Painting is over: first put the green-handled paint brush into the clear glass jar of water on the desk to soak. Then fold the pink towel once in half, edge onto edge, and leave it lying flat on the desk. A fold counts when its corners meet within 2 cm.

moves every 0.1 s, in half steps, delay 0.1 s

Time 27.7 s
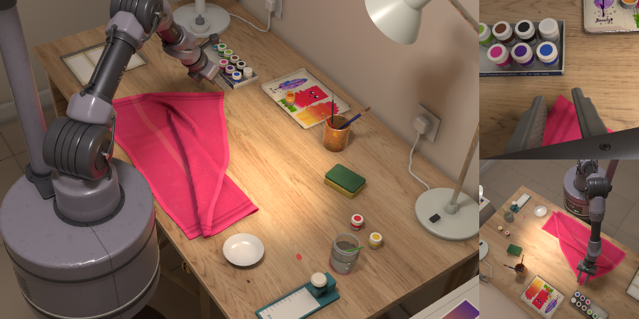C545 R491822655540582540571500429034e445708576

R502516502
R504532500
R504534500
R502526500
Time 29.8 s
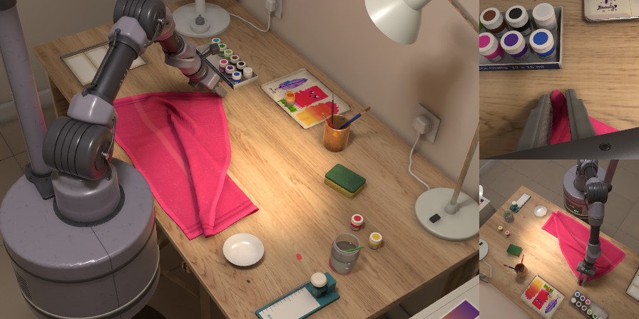C545 R491830655541582541571500429015e446713579

R502504500500500500495
hold
R500502498498500500497
hold
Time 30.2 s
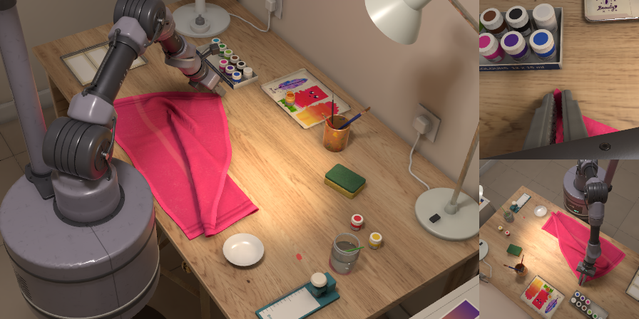C545 R491830655541581541571500429010e446714579

R500504500500500500497
hold
hold
hold
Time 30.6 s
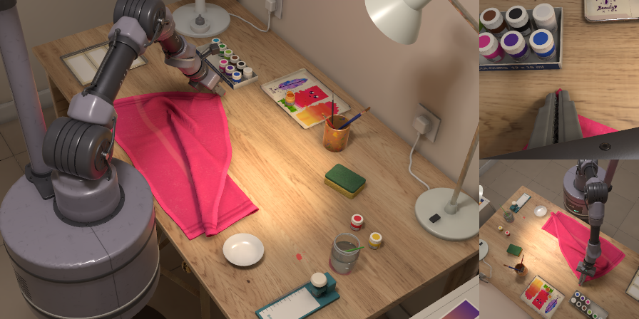C545 R491830655541582541571500430003e446714579

hold
R488480499500502500505
R472456495500506502500
R461436491498510502500
R453426488498514502500
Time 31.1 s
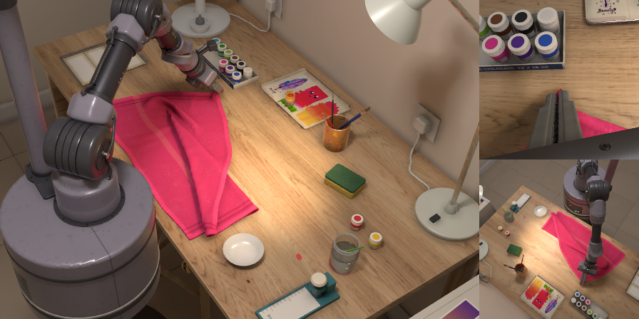C545 R488825655541582541570501428003e444709578

R445424485498516502500
R440424482498516500500
R432428477498518500500
R427434473498518502500
